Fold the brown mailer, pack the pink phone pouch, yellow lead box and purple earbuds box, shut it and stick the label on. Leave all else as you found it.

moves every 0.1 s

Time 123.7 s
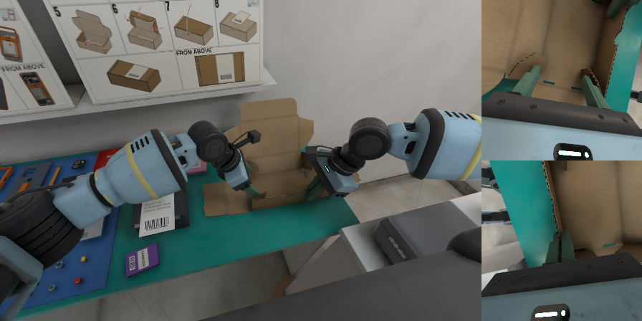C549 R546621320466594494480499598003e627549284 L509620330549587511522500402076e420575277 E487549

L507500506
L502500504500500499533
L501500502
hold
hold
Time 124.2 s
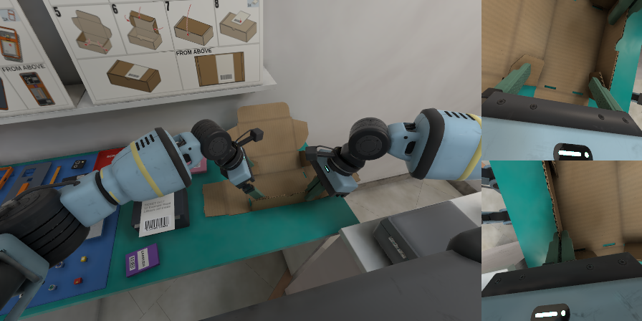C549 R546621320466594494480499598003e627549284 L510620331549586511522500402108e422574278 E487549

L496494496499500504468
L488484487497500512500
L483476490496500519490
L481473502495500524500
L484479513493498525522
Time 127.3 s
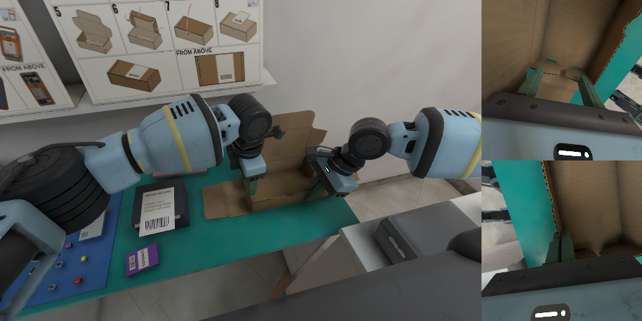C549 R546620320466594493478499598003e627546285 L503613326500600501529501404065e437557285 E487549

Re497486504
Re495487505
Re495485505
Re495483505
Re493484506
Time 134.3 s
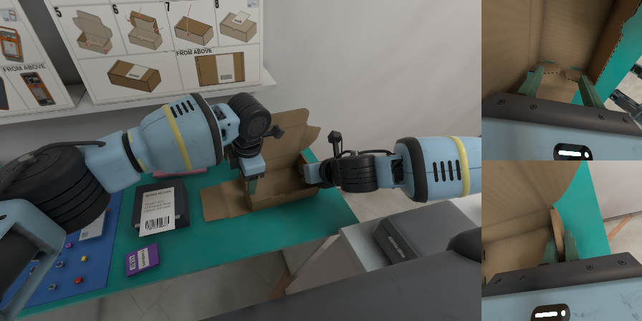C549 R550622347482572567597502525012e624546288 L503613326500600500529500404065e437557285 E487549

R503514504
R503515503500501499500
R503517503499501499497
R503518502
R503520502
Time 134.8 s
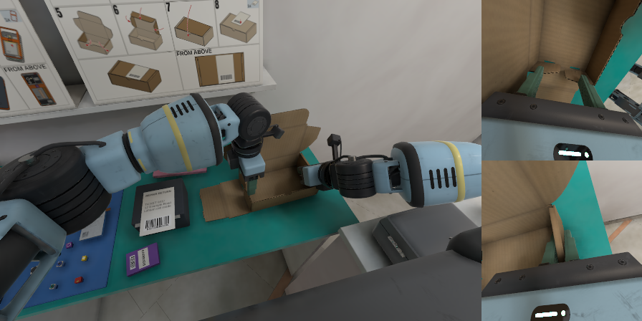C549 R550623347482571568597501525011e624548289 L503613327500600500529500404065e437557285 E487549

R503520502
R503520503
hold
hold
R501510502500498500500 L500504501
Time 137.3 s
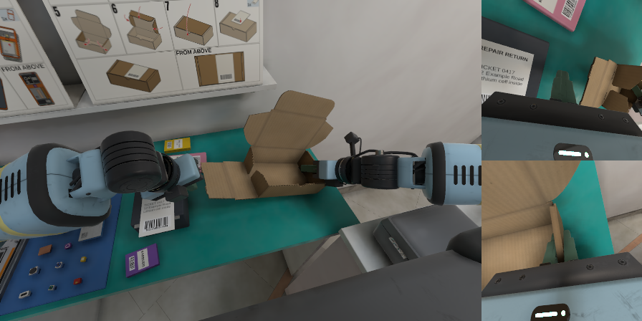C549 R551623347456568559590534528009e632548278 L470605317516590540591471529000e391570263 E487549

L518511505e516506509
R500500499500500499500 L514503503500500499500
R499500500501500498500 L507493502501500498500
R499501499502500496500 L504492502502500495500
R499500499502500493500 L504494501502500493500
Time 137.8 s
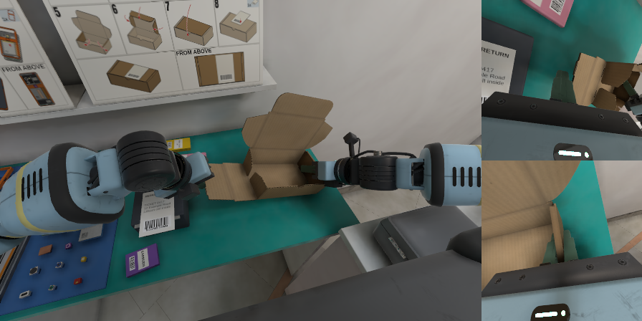C549 R551623347459569560591529529009e631548279 L475605319521588542589465528000e395572266 E487549

R498500499503500491500e494495509 L505500501503500491500
R497501499503500489500 L506503502504500490500
R497501499503500489500 L507506503504500489500
R498502499504500488500 L508507503503500489500
R498502499504500489500 L509506503503500490500
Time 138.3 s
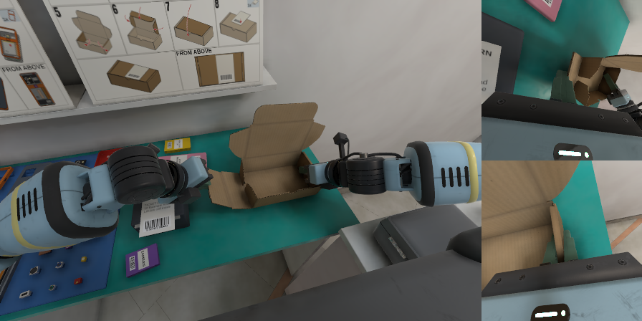C549 R550623346474572565595508529009e627547284 L479607320537580547581448526000e391578260 E487549

R498502500503499491500 L510504503503500492522
R499502500502499494500 L509503503502500494500
L508503502501500496540
L508504502500500499529
L510505503500500500533
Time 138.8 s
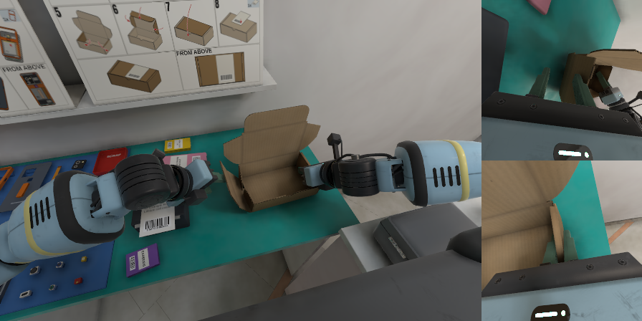C549 R549623347479572566595500530009e625547287 L484609322542576549577441525050e393583258 E487549

R500501500500500500500 L515503505e511501510
L519502506500500500507e515500512
L522500507
L524501508
L524505508500500499500
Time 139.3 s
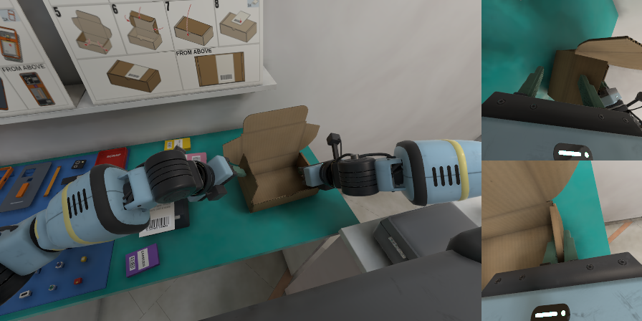C549 R549623346480573566595500530009e624547288 L495610325543576549577441524064e402583264 E487549

L522508507500500499491
L520508506500500501500
L517506505499500503486
L513505504498500507500
L509506504497500510500e520488516
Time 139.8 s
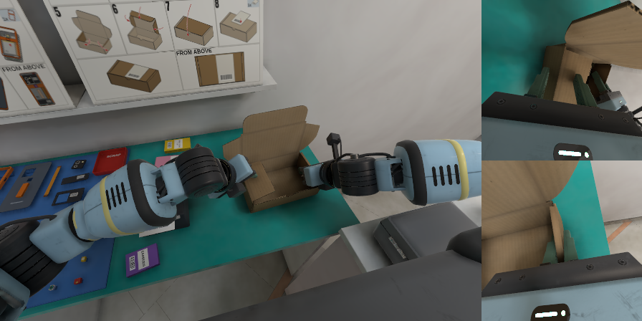C549 R550624346480573566595499530009e624547288 L503613328538579548580446526046e412584269 E487549

L506508506498499513500e521486516
L502510508500497515500
L500510509503497515500
L498511509504497514497
L497513510504497513500
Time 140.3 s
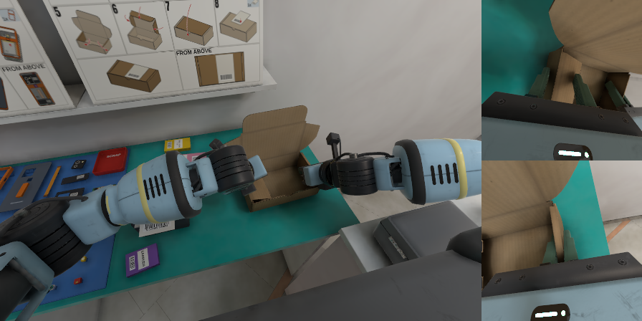C549 R550624346482574565596498528009e624547288 L504617332514585552590468528044e423578276 E487549

L497514509503497513495
L497515508503498514500
R497500500502497503500 L497515507503499514489
R498500499 L496512505502499514500
L497509504501500512490e515493504
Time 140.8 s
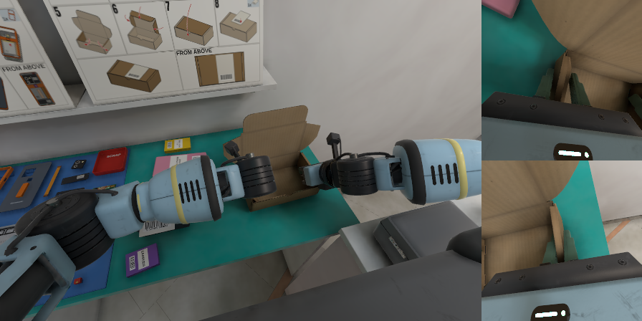C549 R550624347482573566596498528009e624547288 L501623334489583555595492530024e433576279 E487549

L495506503501500510490
L495503501501500507490
L493503501501500504500
R496500499502497503508 L495502502501500502492
R497500499
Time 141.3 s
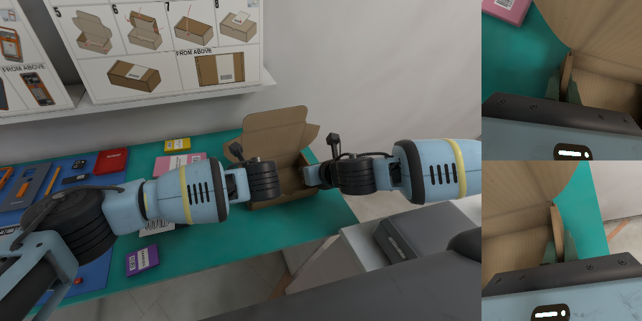C549 R550624347482573566596499528010e624547288 L499623334482580557595500530010e435574280 E487549

L499502503502500500500
L499503504507499501500
R498502499 L498503504511499503500
R498505499 L499507503509500503500
R498508499 L499511502
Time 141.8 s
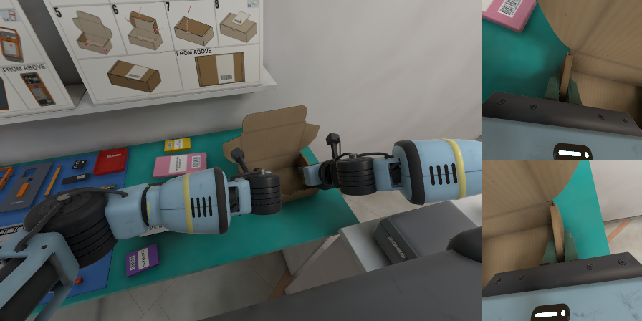C549 R550624347481573566596499528010e624547289 L499623336479572566596500530010e436575280 E487549

R498511499 L500513502
R498513499 L500516501
R498515499 L500517501
R498516499 L500518501
L500518501
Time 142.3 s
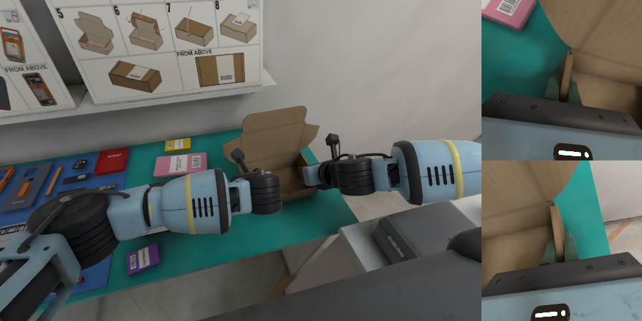C549 R550624348481573566596499528010e624548289 L499624336480573565595500530010e436576280 E487549

R498516499
L500518502
hold
hold
hold
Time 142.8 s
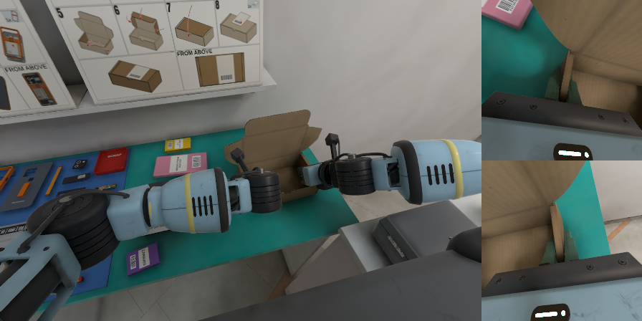C549 R550625348482573566596499528010e624548290 L499624336480574564595500530010e436576280 E487549

hold
hold
hold
L499516502
R498512499 L499514502
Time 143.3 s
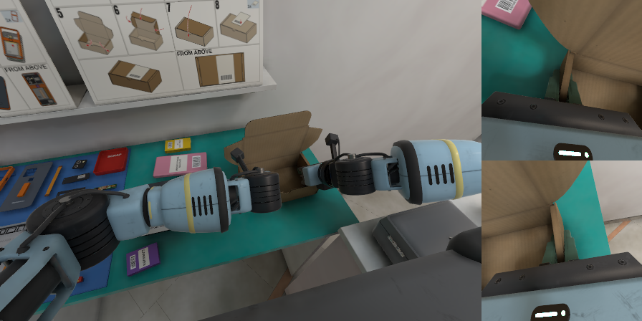C549 R550625348482573566596499529010e624548289 L499624336480574564595500530010e436576280 E487549

R499505500 L499506502e500500501
R498499499e503499497 L498500502e498497502
R496498498502500502500 L496499502504501501500
R493498495502501502500 L492499502504502500500
R489500490500503502500 L487501501503505500500
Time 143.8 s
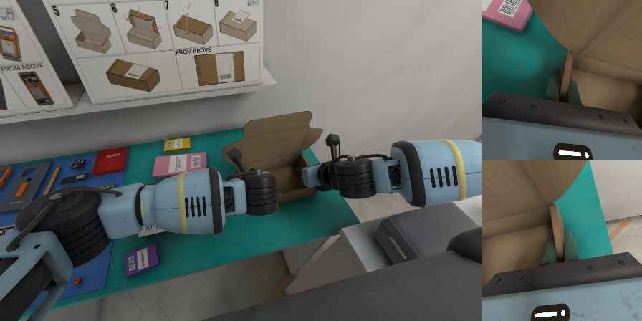C549 R548623345483572567597499526010e623547289 L497623335482573566596500527010e433575279 E487549

R485501487500505502500 L483501501502506500500
R484502485499506501500 L482502501501507500500
R485502485499506501500 L483502501501507500500
R487502487499504502500 L485502501501506500500
R489502489500503502500 L488502501501504500500e484496497
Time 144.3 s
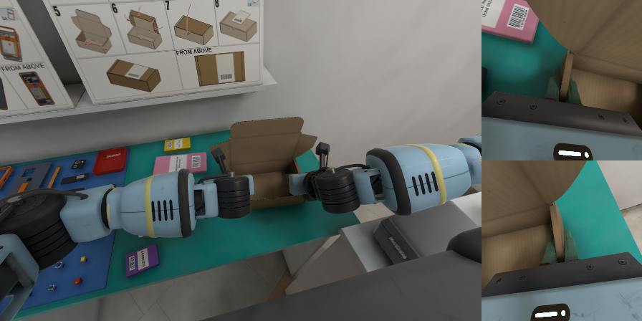C549 R541623339491572569599499513010e616550295 L489623335490573568599500514010e421573277 E487549

R493502493500502501500 L491502501502502500500
R495502495500500501516 L494502502501501500516
R498502497499499501500
hold
hold
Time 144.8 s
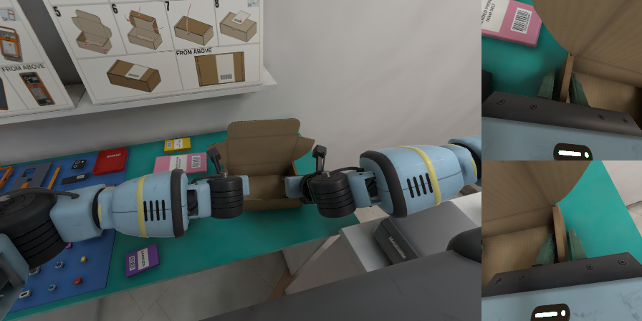C549 R539623337492572569599500512026e613551297 L487623335491573568599500512025e418572277 E487549

R501497501499500500500 L500499496
R501485500494501499500 L501488486
R501472499488500499500e507473497 L503476476
R503465497484496501500e513467490 L504469470
R504463495484490501500 L500470473499504500500
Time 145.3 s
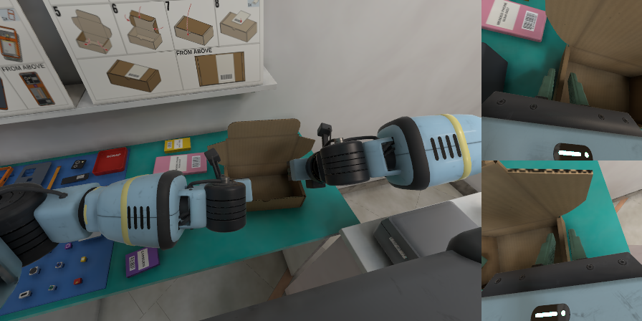C549 R540611336489584554599503515026e617541295 L489613324492572568599500511025e416570277 E487549

R505465496488480496500 L491476488495516502500e473478497
R505467498493472491500 L481484503492528505500e457471490
R507467499495468490500 L474493515493533505500e450474482
R508468500496468491503 L471499521494534503517e453479478
R509473502497470493500 L472504526496531502500e464482481
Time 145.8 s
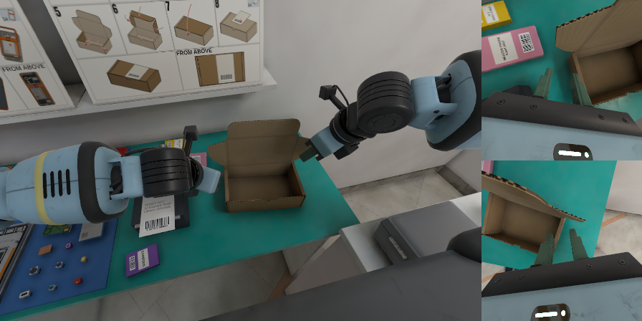C549 R544593335479592534577494563029e624531286 L477608329520581556591505460041e396558271 E487549

R509478503497471495503 L473506530497528501531e475481486
R508482505497473497500 L476506530499525500500e485482491
R507487507497475498500 L479504528502522499500e491489494
R506491508498476498503 L480505526503520498523e495500496
R504493510498476499500 L480505524506519497500e495508495
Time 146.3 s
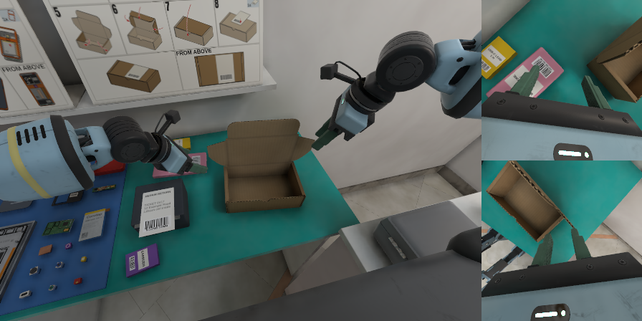C549 R547585339471594516539496592035e626529284 L464611345543580543566505425086e388552266 E487549

R503494512498476500500 L481503522509519497500
R503494514498476502500 L481503520511519497519
R504495516499474503500 L481502516513520497500e497533490
R504496517499473504500 L481503512516521497506e500542488
R502497512500480503500 L485506505517523497500e505545487
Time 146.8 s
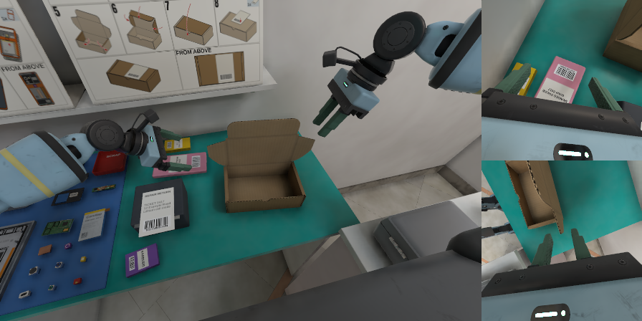C549 R549581346463593497493500600035e621530289 L454612353563566539535521409108e387566262 E487549

L489509497517526498500e511542490
R501500501 L494509494513521499500e511530494
R501500500500500500500 L498504497507510499500
L501501499
hold
hold
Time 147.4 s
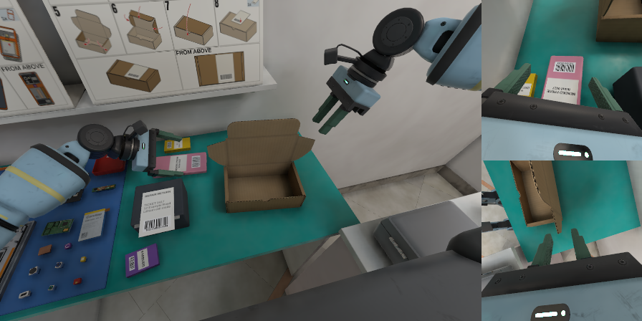C549 R549581347462593496489500599035e620530290 L453615351574559532513534407108e390578259 E487549

hold
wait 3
L499507501495500500500
L499515502490500500500
L499517503486500499500
L500516503485500498500
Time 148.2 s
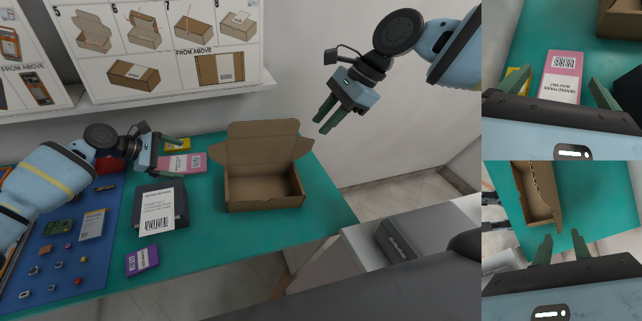C549 R549581347462593496489500599035e620530290 L452620352574562524513522403108e395578263 E487549

L500514503485500498500
L500511502486500498500
L500507502490500499500
L500504500494500499500
L500501500
